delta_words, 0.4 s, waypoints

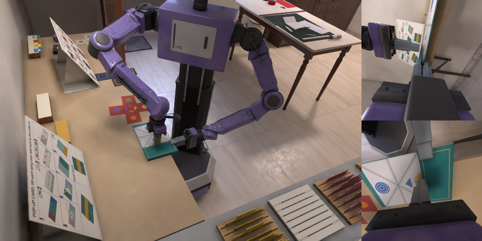R -35 898 826, 0 100 0, 41 0 -91, 0. L 37 922 835, -91 -1 -42, 0 100 -1, 7. Base. Camera 1726, 6 68 73, 100 -8 0

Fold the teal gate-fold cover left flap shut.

R right 10 down 7 near 20 L right 1 down 1 tipaway 1 close 7 B500500500
